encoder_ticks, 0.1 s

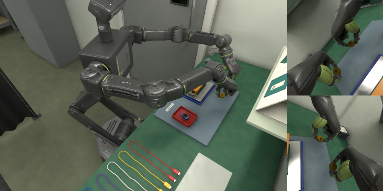R joints 95 10 -92 60 -101 57 -153, 650 16 115, 1 0 -100, 89 46 1, 14, tips 15 24 124, 16 62 126, 7 44 65, -10 42 57, -21 40 52. L joints 85 26 -70 58 83 -66 -11, 666 135 116, 0 0 -100, -76 65 0, 15, tips 15 -23 125, 16 -63 126, 7 -44 66, -10 -41 59, -21 -40 53. Torso joints 339. Base. Camera 490 -731 804, -25 65 -72, 95 32 -4
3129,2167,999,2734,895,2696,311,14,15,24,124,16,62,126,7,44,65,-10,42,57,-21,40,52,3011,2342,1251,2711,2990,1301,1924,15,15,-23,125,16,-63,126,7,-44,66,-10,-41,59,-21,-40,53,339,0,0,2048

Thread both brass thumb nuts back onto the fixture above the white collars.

3181,2198,986,2873,860,2752,468,0,16,37,122,18,49,122,7,44,63,-10,42,56,-21,40,52,3024,2409,1269,2812,3022,1254,1920,0,15,-35,122,17,-52,123,7,-45,64,-10,-43,57,-21,-41,53,339,0,0,2048
